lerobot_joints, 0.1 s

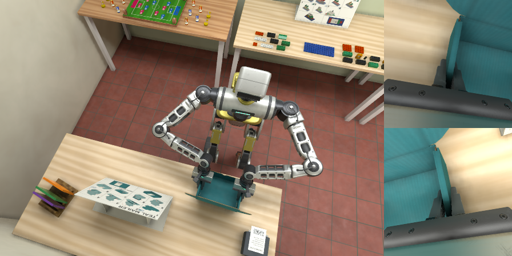R joints 69 42 -88 115 -138 80 82, 471 -139 814, 49 -2 -87, -8 -100 -2, 13. L joints 84 32 -104 110 -133 71 85, 483 89 816, 51 -3 -86, -8 -100 -1, 9. Torso joints 352. Base. Camera 752 -83 2188, -41 -13 -90, -24 97 -2
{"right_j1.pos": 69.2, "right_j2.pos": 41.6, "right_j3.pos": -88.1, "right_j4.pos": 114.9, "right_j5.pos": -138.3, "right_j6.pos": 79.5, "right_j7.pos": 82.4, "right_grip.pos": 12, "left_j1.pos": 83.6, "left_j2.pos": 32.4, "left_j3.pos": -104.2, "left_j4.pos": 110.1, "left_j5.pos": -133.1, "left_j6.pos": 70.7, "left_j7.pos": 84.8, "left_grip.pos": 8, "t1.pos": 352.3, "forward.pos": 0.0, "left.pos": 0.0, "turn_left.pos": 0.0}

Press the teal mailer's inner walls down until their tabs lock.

{"right_j1.pos": 69.2, "right_j2.pos": 40.9, "right_j3.pos": -88.4, "right_j4.pos": 114.4, "right_j5.pos": -138.8, "right_j6.pos": 80.3, "right_j7.pos": 82.5, "right_grip.pos": 6, "left_j1.pos": 83.5, "left_j2.pos": 32.3, "left_j3.pos": -104.3, "left_j4.pos": 109.9, "left_j5.pos": -132.8, "left_j6.pos": 70.2, "left_j7.pos": 84.1, "left_grip.pos": 0, "t1.pos": 352.0, "forward.pos": 0.0, "left.pos": 0.0, "turn_left.pos": 0.0}
